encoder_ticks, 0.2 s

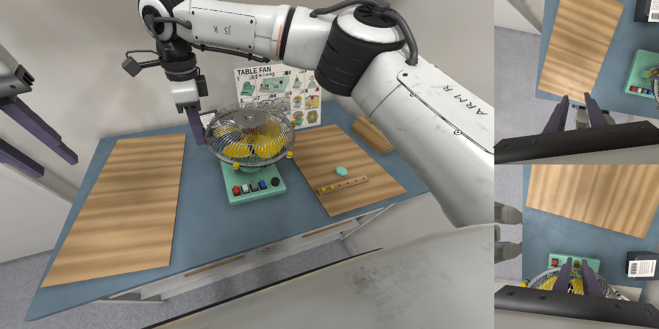R joints 103 1 -94 59 -78 94 -33, 532 12 226, 0 0 -100, 100 0 0, 23. L joints 125 52 -102 103 114 -101 -109, 420 260 314, 0 0 -100, 35 -94 0, 39. Torso joints 389. Base. Head -15 50. Camera 144 -21 534, 62 -17 -76, -27 -96 0
3216,2065,983,2717,1164,3112,1676,23,3472,2644,885,3218,3348,901,805,39,389,0,0,2048,1872,2614

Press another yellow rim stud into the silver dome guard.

3216,2064,983,2713,1164,3113,1674,23,3472,2644,885,3218,3348,901,805,39,389,0,0,2048,1873,2614
